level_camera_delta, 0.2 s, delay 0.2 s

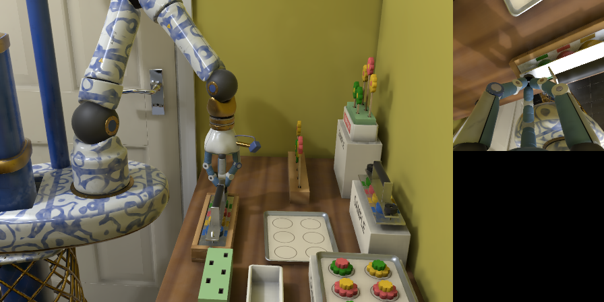R -13 529 1095, 0 100 1, -86 0 -51, 6, tips 0 -11 147, 8 6 147, -10 6 147. Base. Camera 608, 0 38 93, 100 0 0

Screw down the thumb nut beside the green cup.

R500496499500461500501t500499500i501500500m501500500 B500500500
